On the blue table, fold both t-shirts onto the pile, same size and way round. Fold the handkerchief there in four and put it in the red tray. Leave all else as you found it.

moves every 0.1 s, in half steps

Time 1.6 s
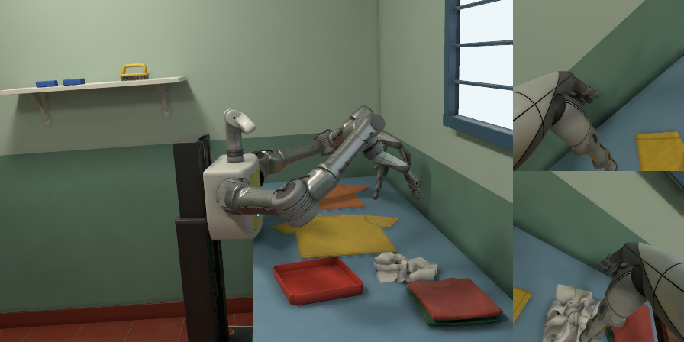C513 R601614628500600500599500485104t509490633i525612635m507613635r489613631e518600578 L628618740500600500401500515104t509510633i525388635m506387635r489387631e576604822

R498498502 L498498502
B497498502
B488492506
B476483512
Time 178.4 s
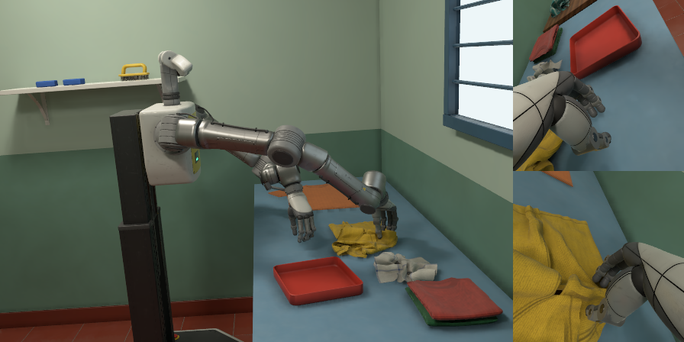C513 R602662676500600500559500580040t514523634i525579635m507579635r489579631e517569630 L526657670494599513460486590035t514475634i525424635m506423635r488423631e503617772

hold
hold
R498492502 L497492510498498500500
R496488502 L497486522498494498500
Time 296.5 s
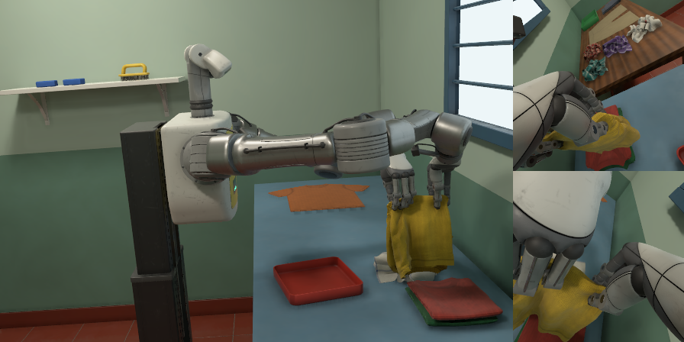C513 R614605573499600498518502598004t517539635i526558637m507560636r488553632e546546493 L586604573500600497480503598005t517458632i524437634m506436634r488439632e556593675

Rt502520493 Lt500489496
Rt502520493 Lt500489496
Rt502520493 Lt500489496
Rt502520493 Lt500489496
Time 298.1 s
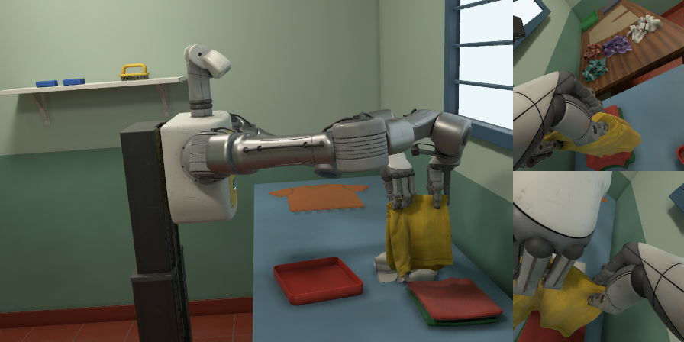C513 R613605573499600498518502598004t517539635i526558637m507560636r488553632e546546493 L586604574500600497480503598005t517458632i524437634m506436634r488439632e556593674

R500498504502500500500t502520493 L500498504502500500500t500489496
R504498508506500500500t502520493 L504498508506500500500t500489496
R507498512510500499500t502520493 L507500512510500499500t500489496
R513500515514500499500t502520493 L513500517514500499500t500489496
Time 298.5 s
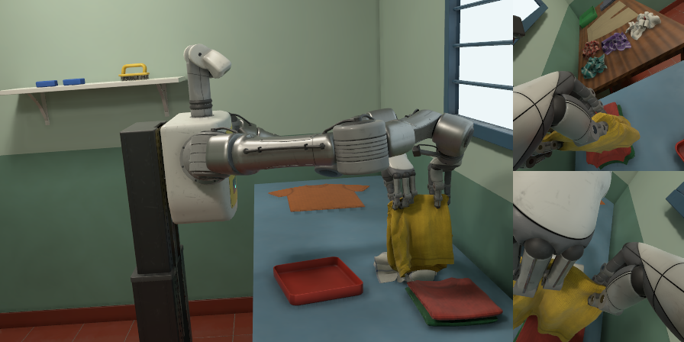C513 R615605575499600502518498598004t517539635i526558637m507560636r488553632e546548493 L587604575500600501480499598005t517458632i524437634m506436634r488439632e557591674

R517502519520500499500t502520493 L519500519520500499500t500489496
R521502521526500498500t502520493 L523502521524498499500t500489496
R523504521528500498500t502520493 L523504519526498500500t500489496
R523504519528500500500t502520493i497486495 L521506517528500498500t500489496
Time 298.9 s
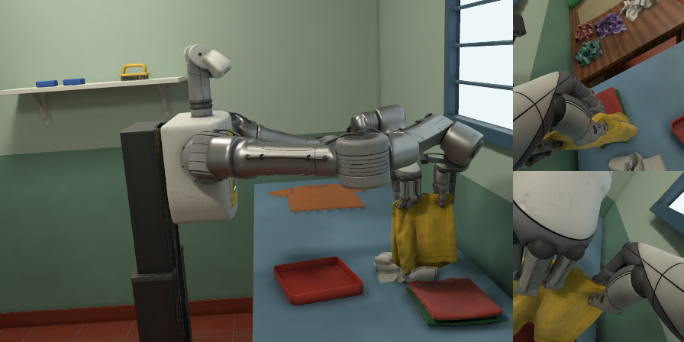C513 R619605579500598520517481597004t517539635i526559637m507560637r488553632e547556494 L592605580500598517479483596005t517458632i524437634m506436634r488439632e559584671

R521506517526500500500t502520493 L521506517528500498500t500489496
R519508515526500498500t502520493 L519508515526500500500t500489496
R519512513528500498500t502520493 L519510515526500500500t500489496
R519514511528500500500t502520493e507554520 L517512513528500498500t500489496
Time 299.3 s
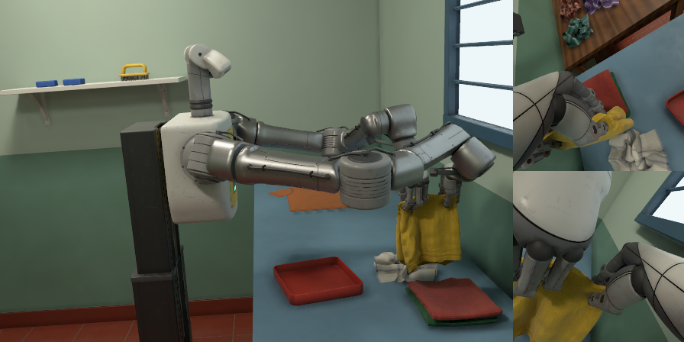C513 R624607583500592539517462591004t517539635i526558637m507560637r488553632e548566496 L597607584500593537479464591005t517458633i524437634m506436634r488439632e561577665

R517516509526502500500t502520493e509552523 L515514509526500498500t500489496
R513514509524500499500t502520493e505548522 L516514507524500499500t500489496
R510512507520500499500t502520493 L512512507520500499500t500489496
R506508504514500499500t502520493 L506508504514500499500t500489496
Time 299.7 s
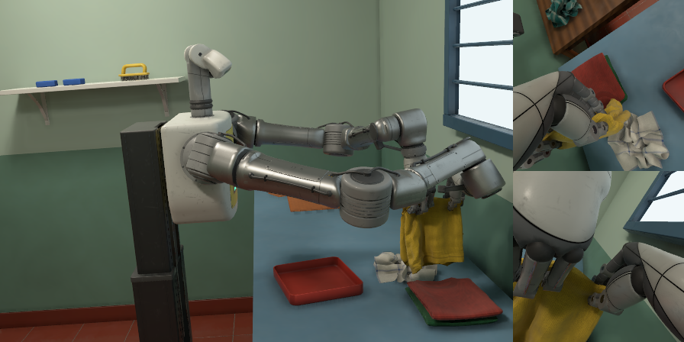C513 R628610585500584554517447583004t517539635i526558637m507560637r488553632e549576499 L600611586500585553479448583005t517458633i524437634m506436634r488439632e562572658

R502506504508500500500t502520493 L502504504508500498500t500489496
R500500504504500500500t502520493 Lt500489496
Rt502520493 Lt500489496
Rt502520493 Lt500489496
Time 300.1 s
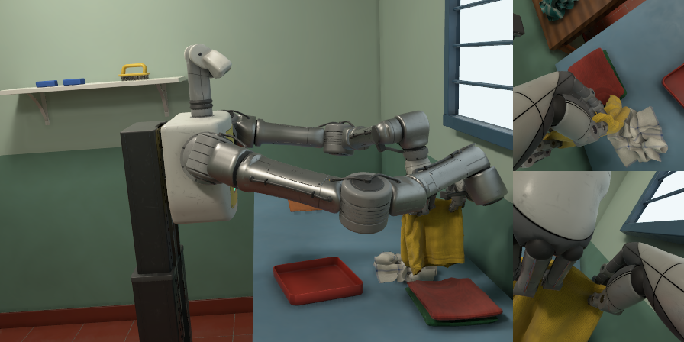C513 R629611586500582558517443581004t517539635i526558637m507560637r488553632e549578500 L601611586500583556479445581005t517458633i524437634m506436634r488439632e562572656

Rt502520493 Lt500489496
Rt502520493 Lt500489496
Rt502520493 Lt500489496
Rt502520493 Lt500489496
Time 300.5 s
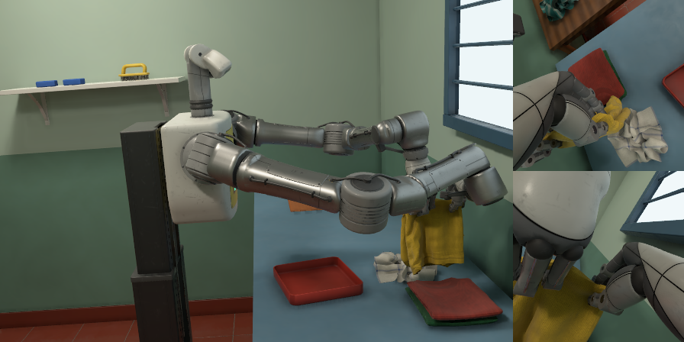C513 R629611586500582557517443581004t517539635i526558637m507560637r488553632e549578500 L601611586500583556479445581005t517458633i524437634m506436634r488439632e562572656

Rt502520493 Lt500489496
Rt502520493 Lt500489496
Rt502520493 Lt500489496
Rt502520493 Lt500489496
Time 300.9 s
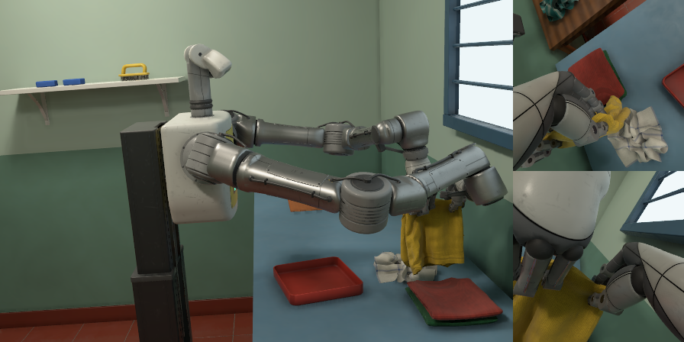C513 R629611586500582557517443581004t517539635i526558637m507560637r488553632e549578500 L601611586500583556479445581005t517458633i524437634m506436634r488439632e562572657

Rt502520493 Lt500489496
Rt502520493 Lt500489496
Rt502520493 Lt500489496
Rt502520493 Lt500489496
Rt502520493 Lt500489496
R496500504t502520493 L498500502t500489496
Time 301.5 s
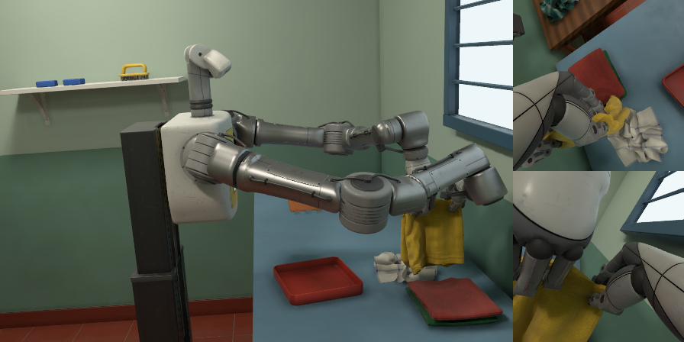C513 R629611586500582557517443581004t517539635i526558637m507560637r488553632e549578500 L601611586500583556479445581005t517458633i524437634m506436634r488439632e562572657

R496504506t502520493 L498506504t500489496
R498512506t502520493 L498514506t500489496
R498520506t502520493 L498520508t500489496
R498524508t502520493 L498524506t500489496
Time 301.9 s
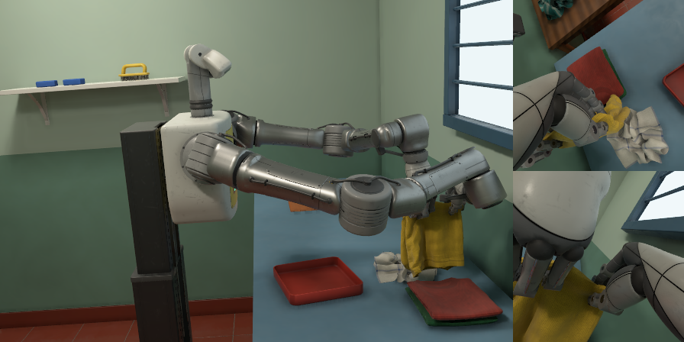C513 R629614586500582557517444581004t517539635i526558637m507560637r488553632e549580501 L601614586501583556479446581005t517458633i524437634m506436634r488439632e562574657

R498526506t502520493 L496528504500502500500t500489496
R496526500t502520493 L496530500t500489496
R497526490t502520493 L496528492t500489496
R497524482t502520493 L497524482t500489496
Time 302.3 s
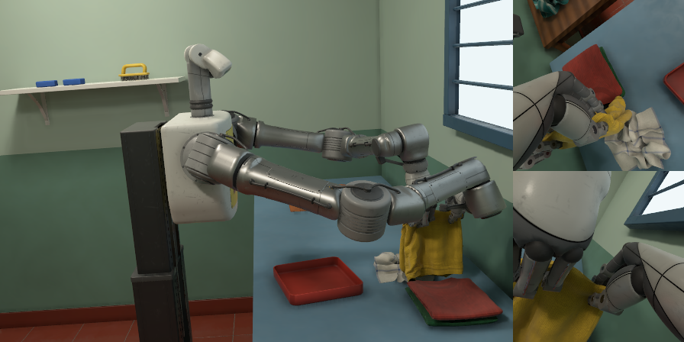C513 R629620586500582557517443581004t517539635i526558637m507560637r488553632e548584502 L601621586501583556480445581005t517458633i524437634m506436634r488439632e561577657

R497522476t502520493 L495522476t500489496e499490476
R496520474498502500500t502520493 L496520474t500489496e499482478
R496518474496502500500t502520493 L498516474496500498500t500489496e499492476
R498514474496500500500t502520493 L498516474t500489496
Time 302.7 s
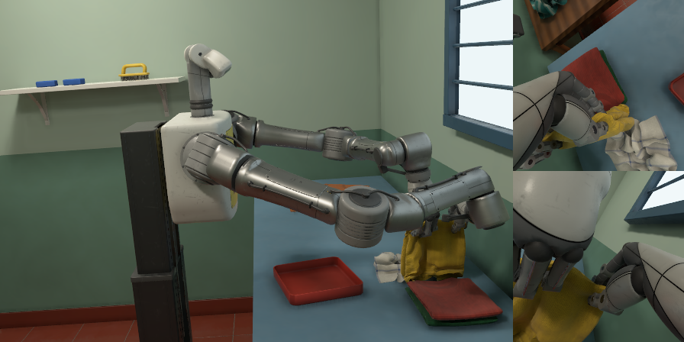C513 R629625580500582557518444581004t517539635i526558637m507560637r488553632e547586500 L601625580501583556480446581005t517458633i524437634m506436634r488439632e561575652

R498514472t502520493e504498504 L498514474496500500500t500489496
R498514472496500500500t502520493 L500514472496500500500t500489496
R498512470t502520493 L498514470496500500500t500489496
R498512470496500500500t502520493 L498512470496500500500t500489496
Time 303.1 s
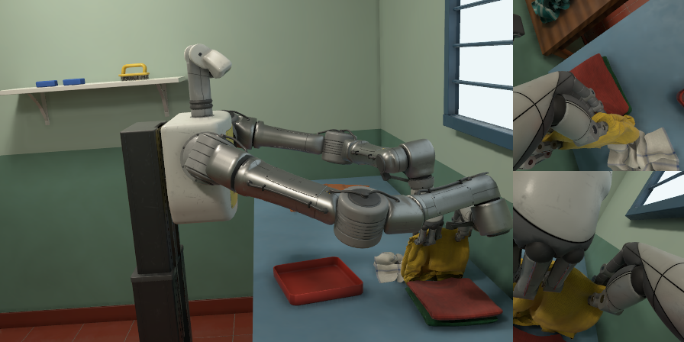C513 R629629573500584555518446582004t517539635i526558637m507560637r488553632e546585499 L601629573501584554480448583005t517458633i524437634m506436634r488439632e560577646

R498512470496500500500t502520493 L498512472496500500500t500489496
R498514472496500500500t502520493 L498514472494500498500t500489496
R498514474494500502500t502520493 L498516474494498498500t500489496
R498514474492500502500t502520493 L498516474492498498500t500489496
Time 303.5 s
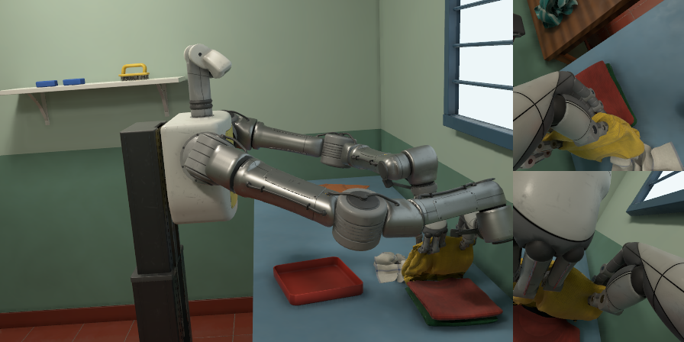C513 R629632566500585552518449584004t517539635i526558637m507560637r488553632e545586498 L602632567501586551479450584005t517458633i524437634m506436634r488439632e558578641

R498514474492502502500t502520493 L498514474492498498500t500489496
R498516474492502502500t502520493 L498514474492498498500t500489496
R498516474492502502500t502520493 L498516474492498498500t500489496
R498514474492502500500t502520493 L498518474492498500500t500489496
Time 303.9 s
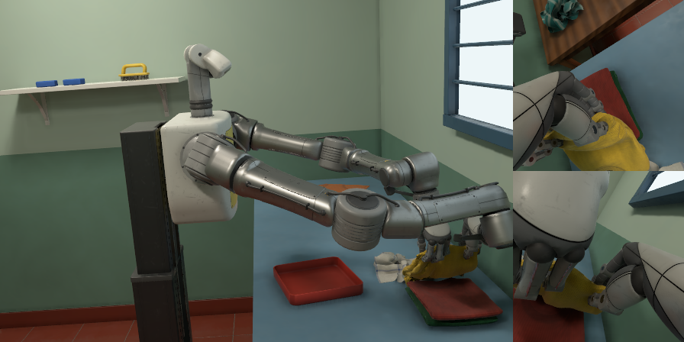C513 R629636560499588547519454586004t517539635i526558637m507560637r488553632e545586497 L602636560501589546477455586005t517458633i524437634m506436634r488439632e556581637

R498516474492502500500t502520493 L497516476492496498500t500489496
R498516474492502502500t502520493 L498516474490496497500t500489496e491506481
R498514474490502501500t502520493 L497516476490498497500t500489496e495496484
R500514474490502499500t502520493 L497516476490498497500t500489496e497488486
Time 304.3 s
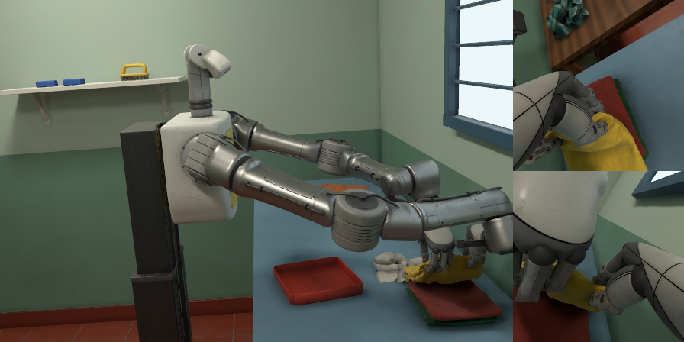C513 R629641554499591542521459589004t517539635i526558637m507560637r488553632e544586496 L602641554501591541474461588005t517458633i524437634m506436634r488439632e555582634

R497516476490502499500t502520493 L497516476490498499500t500489496e497486486
R497518478490502501500t502520493e508494508 L497518476488498499500t500489496e497490486
R497518476488502501500t502520493 L497518476488496499500t500489496e495492486
R497514478488500499500t502521493 L497518480488496499500t500489496e495496488
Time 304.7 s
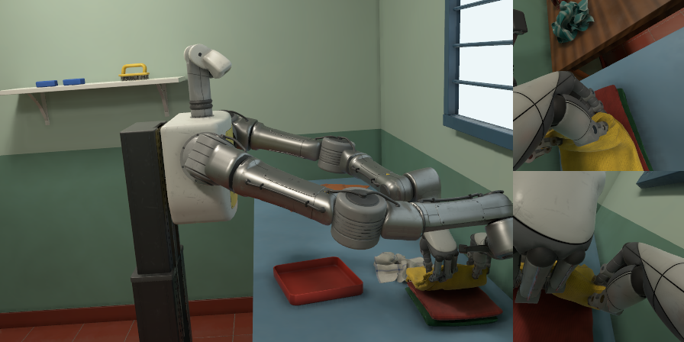C513 R630645548500594535522466591004t517539635i526558637m507560637r488553632e544584495 L602645548501594534473467590005t517458632i524437634m506436634r488439632e555579632

R495514480490500499500t502521493 L497516482490498497500t500489496e495498486
R497512484492502502500t502521493 L495510484492500498500t500489496e495500486
R497508488494502502500t502521493m499492496 L497508488494500500500t500489496e493496486
R498504494496500500500t502521493 L498504494496498500500t500489496
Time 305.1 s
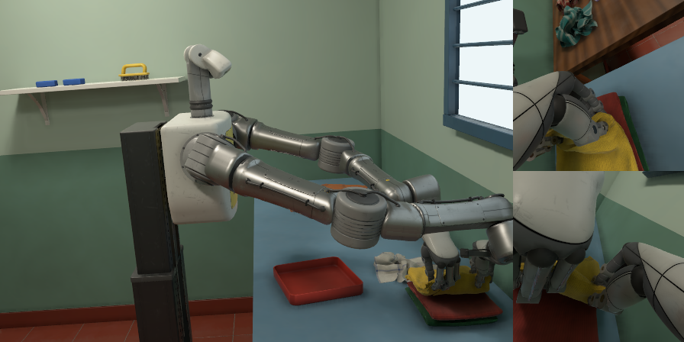C513 R630648544499595530523471593004t517539635i526558637m507560637r488553632e544584495 L602648544501596529472473592005t517458632i524437634m506436634r488439632e555578630

Rt502521493 Lt500489496
Rt502521493 L496498504498500500500t500489496
Rt502521493 Lt500489496
Rt502521493 Lt500489496
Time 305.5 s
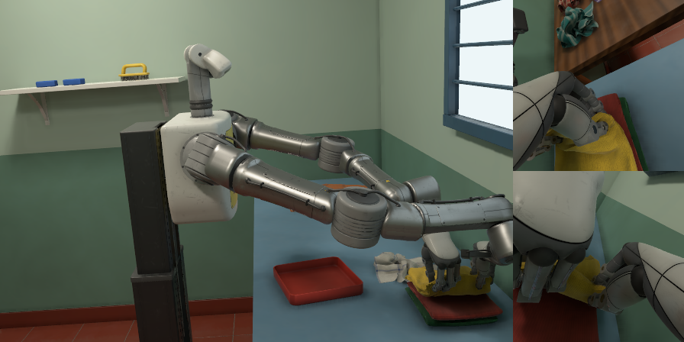C513 R630649543500596529523472593004t517539635i526558637m507560636r488553632e544584496 L602649543501596528471474592005t517458632i524437634m506436634r488439632e555578630

Rt502521493 Lt500489496
Rt502521493 Lt500489496
Rt502521493 Lt500489496
Rt502521493 Lt500489496
Rt502521493 Lt500489496
Rt502521493 Lt500489496
Rt502521492 Lt500489496
Rt502521492 Lt500489496
Rt502521493 Lt500489496
Rt502521493 Lt500489496
Rt502521493 Lt500489496
Rt502521493 Lt500489496
R496498500t502521493 L496500500498498500500t500489496
R496500498498502500500t502521493 L496502498t500489496e497494490
R494502496494502500500t502521493 L496502496496498498500t500489496e498490492
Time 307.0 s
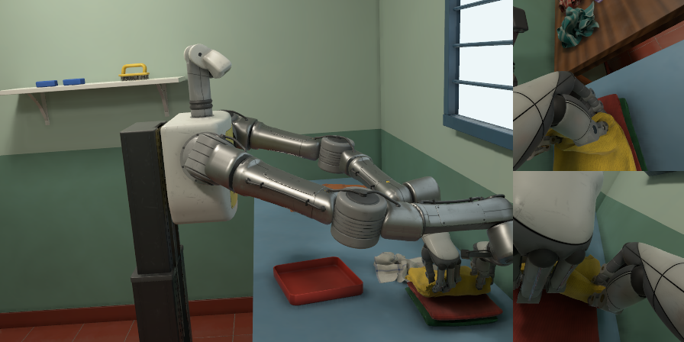C513 R630649543500596529523472593004t517539635i526558637m507560636r488553632e544584495 L602649543501596527471474592005t517458632i524437634m506436634r488439632e555578630

R494504492492500500500t502521493 L496502494492496498500t500489496e500494496
R495504490492500500500t502521492 L494504492490496499500t500489496
R494506492492502500500t502521492 L492508492490496499500t500489496e498504498
R495506490492502500500t502521493i497486495 L492506492492496500500t500489496e498498494
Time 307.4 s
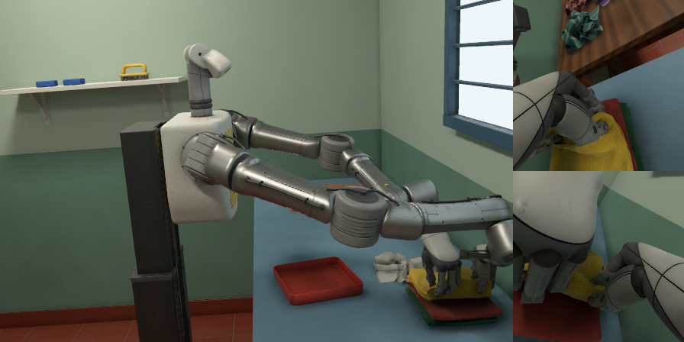C513 R629651540500597523524477595004t517539635i526558637m507560636r488553632e543583494 L602651541501598521468480593005t517457632i524437634m506436634r488439632e555577631

R494504492494502500500t502521493 L494504494494496498500t500489496e498496492
R494502496496500502500t502521493 L496502496494496498500t500489496
R496502498496500502500t503522492 L496502498t500489496
Rt503522492 Lt500490496
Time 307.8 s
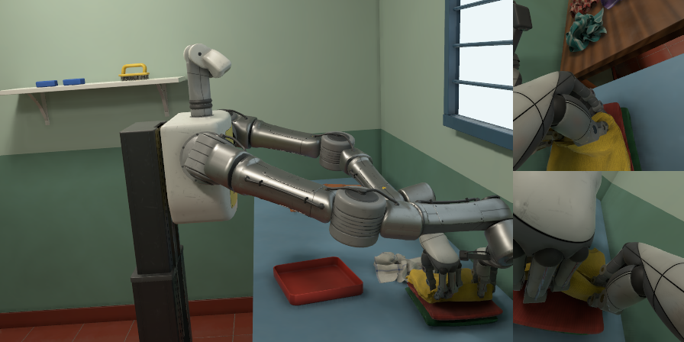C513 R629652539499598520524481595004t516538635i527557637m507560636r488553632e543583494 L602652539502598518465484592005t517457632i524437634m506436634r488439632e555576631

Rt503522492 Lt500490496
Rt503522492 Lt500490496
Rt503522492 Lt500490497
Rt503522492 Lt500490497
Rt503522492 Lt500490497
R496496502t502520493i496489496m499493497r500500499 Lt500491497i500506498m500502499r501500500
R496494500t500506497i498502500m500504499r500510501 L496496500t498503499i500497500m500495500r500492500
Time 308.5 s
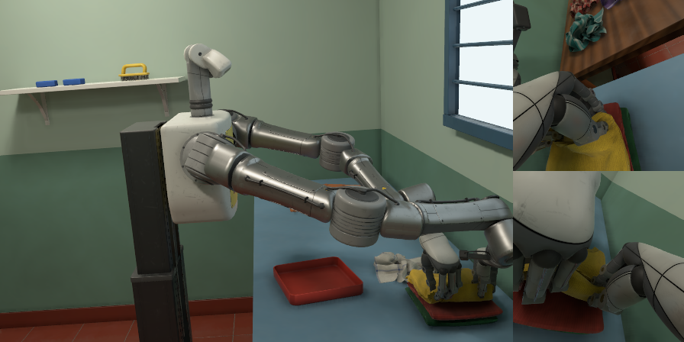C513 R629652538499598519524481595004t516538635i527557637m507560636r488553632e543583494 L602652539501598518465484592005t517457633i524437634m507435635r489438632e555576631

R496492498t498488499i500518500m500518500r500521501 L496494500t497518501i501485501m500485501r500486500
R498492498t497479499i500524500m500524499r500533501 L496492498t496525502i500479501m500482501r500482500
R498492498t496477499i499526498m500522499r500524499 L498492500t496524502i500482501m500485501
R496492500t498486499i498515498m500511499r500513498 L498492500t498513501m500492500r500489499
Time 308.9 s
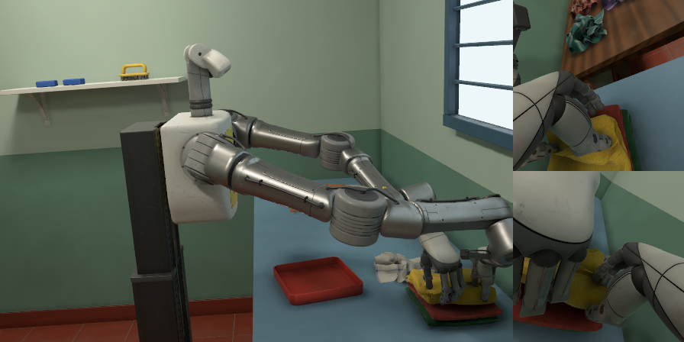C513 R629651537499598519524481595049t513518634i526582636m507584635r488584632e543582493 L601651538502598518465484592049t513482634i525417635m507417636r489420632e555576630

R496492500t499495500i499506499 L498492500t499504500
R496492500 L496492500
R498492498t500501500m500499500 L496492500
R498492498t500501500i500499500 L496492500
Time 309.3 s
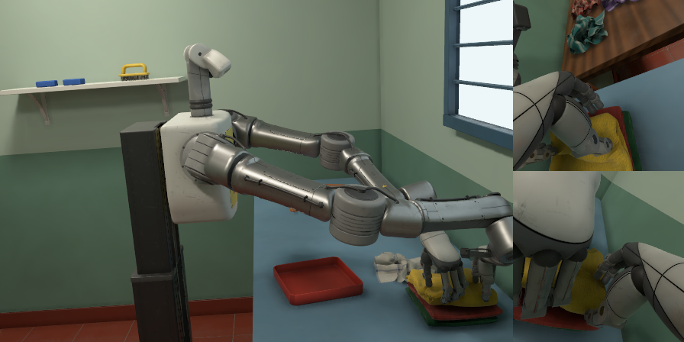C513 R629650537499598519524481595052t513516634i525585636m507585635r488585631e543582493 L601650537501598518465484592052t513483634i524415636m507415635r489415631e555575629

R496492498 L496492500
R496492498 L498492500
R496492500 L498492498
R496492500
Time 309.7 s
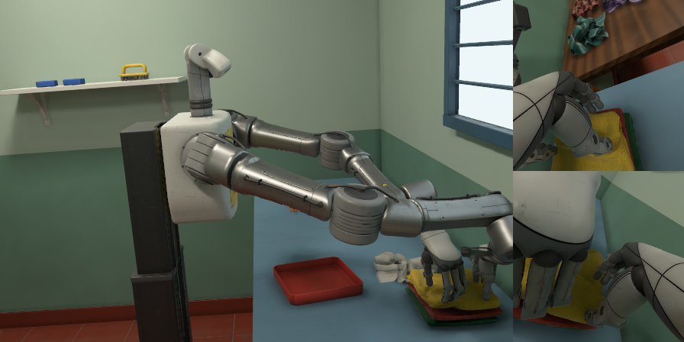C513 R629649536499598519524481595052t513517634i525584635m507584635r488585631e543581492 L602649536501598518465484592052t513483634i524415636m507415635r489415631e555575629

R496492498 L496494500
L496492500e497492488
R496490500 L496490500498500500500e499488490
R496484500496502500500 L498484502496498500500
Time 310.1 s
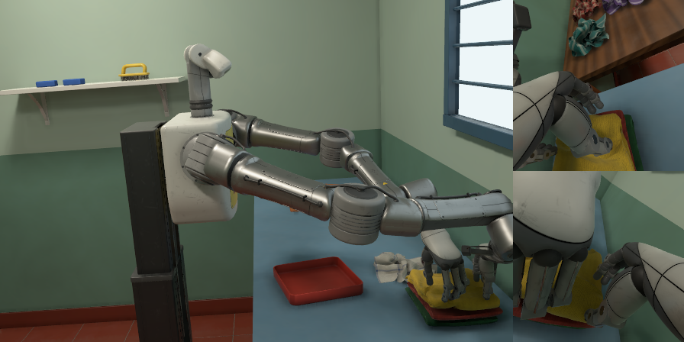C513 R629648535500598519525482595052t513517634i525584635m507584635r488585631e543581492 L601648536501599517465484592052t513483634i524415636m507415635r489415631e555573628

R496478498494504500500 L496478502494496500500
R496470498490506499500 L496468502492496502500
R494460496488506499500 L494462504490494501500
R494456496486506499500 L494458506488492501500
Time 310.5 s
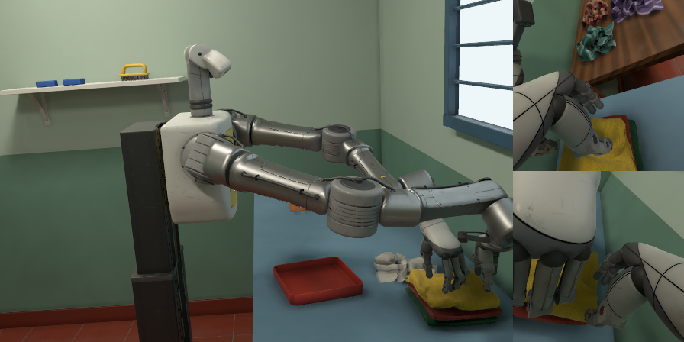C513 R629641534500599512528489595052t513517634i525584635m507584635r488585631e541576488 L601641535501599511462490592052t513483634i524415636m507415635r489415631e557570632

R494456500486510501500 L490456505488490501500
R492458502490514501500e495462486 L488458507490488499500
R490460503496514500500 L485462511494486500500
R488462501498514500500 L481464515496486500500e509480523
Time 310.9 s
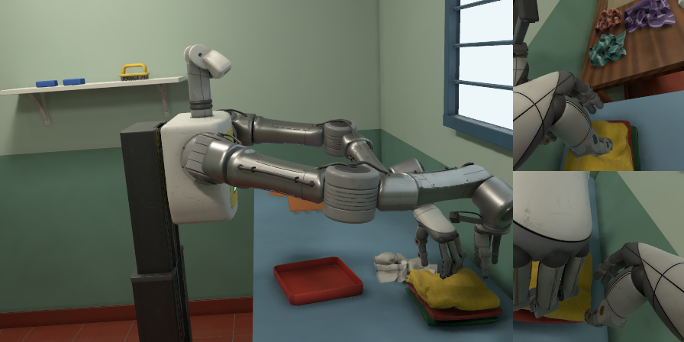C513 R628633533501600505537495593052t513517634i525584635m507584635r488585631e538568483 L599633536500600505453496588052t513483634i524415636m507415635r489415631e560567640

R486462501496516500500 L477464519496486500500
R484464503496516502500 L474466525496486500500
R482468505496516502500 L470468528496486500500
R482468505496516500500 L466470534498486502500
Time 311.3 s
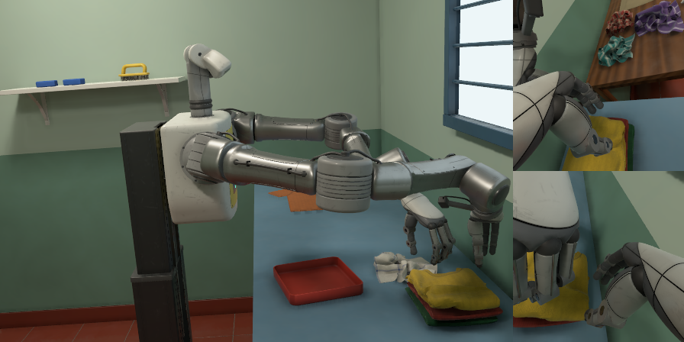C513 R625626533500600502548498588052t513517634i525584635m507584635r488585631e535561479 L593626541500600502444499583052t513483634i524415636m507415635r488415631e562563648

R480472503496514500500 L464474536498486502500
R480476503498512500500 L466478534498488500500
R482482503498510500500 L470482528498490500500
R486486501498508500500 L475488523498492500500
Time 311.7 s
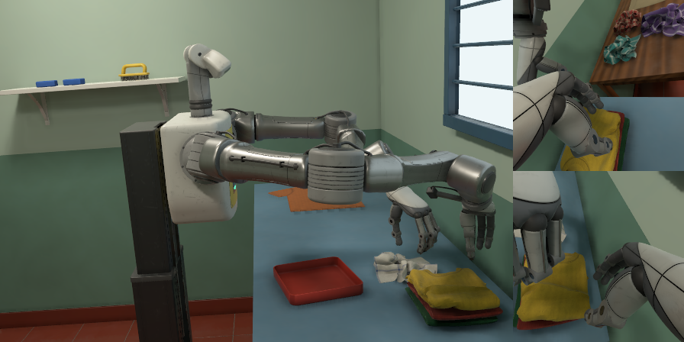C513 R621622533501600500556499583052t513517634i525584635m507584635r488585631e531556475 L587622547500600500437500578052t513483634i524415636m507415635r488415631e563562656

R490490503498506500500 L483492517
L491496510500498502500
R496498502
L498498502
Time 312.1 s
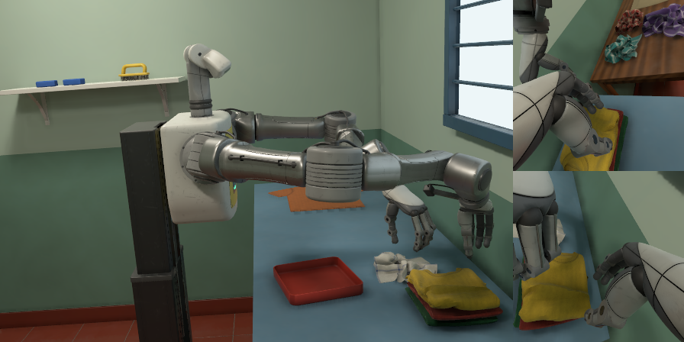C513 R620622533501600500557500582052t513517634i525584635m507584635r488585631e530555474 L586622549500600499436500577052t513483634i524415636m507415635r488415631e563562658

hold
B500501500
B498505499
B495512497
